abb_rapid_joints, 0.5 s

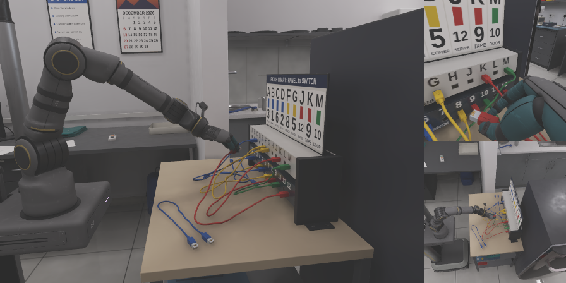R joints 32 21 50 113 83 -33 -21, 592 68 164, 57 39 -72, 57 -82 0, 3, tips 13 28 104, 13 49 105, 5 38 53. Torso joints 484. Base. Camera 433 -774 394, 10 97 -23, 99 -11 -3
MoveAbsJ [32.4,20.7,50.1,112.7,83.4,-32.6,-21.3], vmax, fine, tool0;
g_MoveTo 3.3;
Set_thumb [13.4,27.8,104.0];
Set_index [13.2,49.4,104.9];
Set_middle [5.5,38.0,52.6];
Set_torso [483.6];
Set_base [0.0,0.0,0.0];

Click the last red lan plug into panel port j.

MoveAbsJ [10.8,42.8,43.0,78.3,95.5,-70.8,-25.8], vmax, fine, tool0;
g_MoveTo 0.0;
Set_thumb [14.2,40.9,99.7];
Set_index [15.5,35.7,99.3];
Set_middle [5.5,37.8,53.1];
Set_base [0.1,0.0,0.0];
